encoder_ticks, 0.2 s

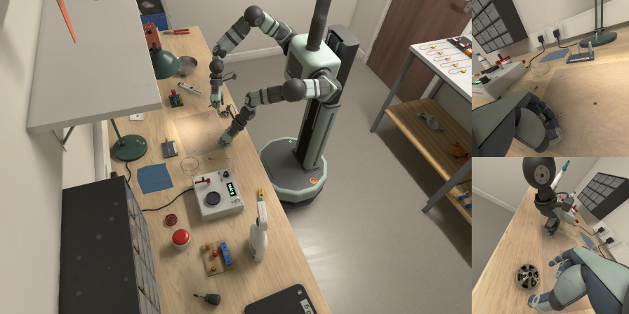R joints 135 -10 3 91 -40 -16 -24, 517 10 45, -15 9 -98, 53 85 0, 40, tips 12 3 104, 13 76 106, 5 37 63, -8 34 56. L joints 124 25 38 110 48 28 43, 573 186 -2, 33 -33 -88, -70 -71 1, 0, tips 15 -30 90, 15 -48 91, 5 -37 62, -9 -33 56. Torso joints 670. Base. Camera 832 1123 1115, -21 -58 -79, -95 32 2
3581,1929,2080,3085,1596,1861,1779,40,12,3,104,13,76,106,5,37,63,-8,34,56,3456,2330,2483,3304,2593,2364,2536,0,15,-30,90,15,-48,91,5,-37,62,-9,-33,56,670,0,0,2048

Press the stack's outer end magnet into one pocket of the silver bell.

3580,1929,2080,3084,1596,1860,1779,40,12,3,104,12,76,105,5,37,63,-8,34,56,3453,2331,2481,3303,2591,2366,2534,0,15,-33,90,16,-43,91,5,-37,62,-9,-34,56,669,0,0,2048
